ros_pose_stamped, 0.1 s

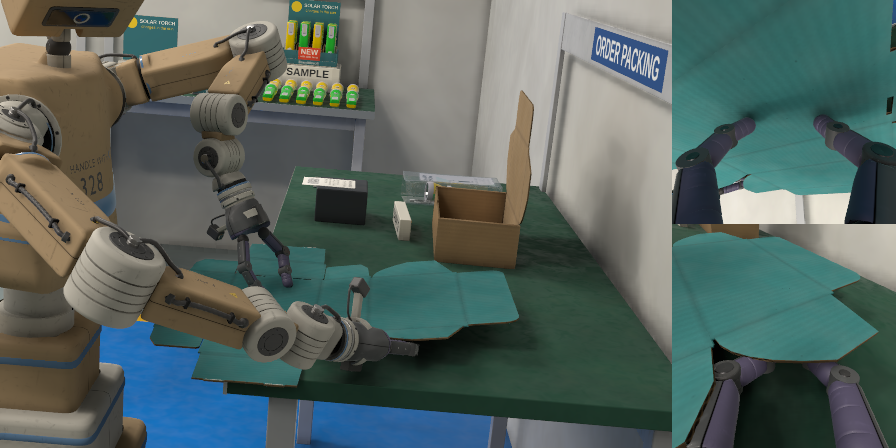R 595 -170 794, 61 73 -31, 79 -59 14, 0, tips 0 -5 146, 0 7 146. L 389 51 799, 47 -27 -84, 49 87 0, 55, tips 0 36 145, 0 -35 146. Base. Camera 488 -1576 1347, 0 97 -26, 100 2 8
right_pose: {position: {x: 0.5951, y: -0.1696, z: 0.7941}, orientation: {x: -0.703, y: -0.398, z: -0.550, w: 0.209}}
right_gripper: {position: 0.0000}
right_thumb: {thumb_x: 0.0000, thumb_y: -0.0046, thumb_z: 0.1458}
right_index: {index_x: 0.0000, index_y: 0.0074, index_z: 0.1463}
left_pose: {position: {x: 0.3886, y: 0.0507, z: 0.7987}, orientation: {x: 0.245, y: 0.928, z: -0.071, w: 0.272}}
left_gripper: {position: 0.0547}
left_thumb: {thumb_x: 0.0000, thumb_y: 0.0362, thumb_z: 0.1454}
left_index: {index_x: 0.0000, index_y: -0.0351, index_z: 0.1462}
base: {forward: 0.0000, left: 0.0000, turn_left: 0.000}

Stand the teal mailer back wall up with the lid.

right_pose: {position: {x: 0.5946, y: -0.1691, z: 0.7975}, orientation: {x: -0.697, y: -0.404, z: -0.555, w: 0.207}}
right_thumb: {thumb_x: 0.0000, thumb_y: 0.0064, thumb_z: 0.1408}
right_index: {index_x: 0.0000, index_y: -0.0086, index_z: 0.1392}
left_pose: {position: {x: 0.3888, y: 0.0519, z: 0.7925}, orientation: {x: 0.245, y: 0.928, z: -0.071, w: 0.271}}
left_gripper: {position: 0.0558}
left_thumb: {thumb_x: 0.0000, thumb_y: 0.0363, thumb_z: 0.1460}
left_index: {index_x: 0.0000, index_y: -0.0361, index_z: 0.1472}
base: {forward: 0.0000, left: -0.0002, turn_left: 0.000}
